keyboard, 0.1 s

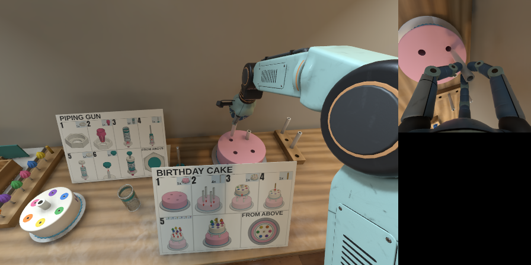R 159 422 553, -4 91 41, 42 -36 83, 13, tips 0 -14 146, 13 7 146, -14 8 146. Base. Head -6 42. Camera 1445, 0 67 74, 100 0 0

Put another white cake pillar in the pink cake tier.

> a1 f1 s1 x13
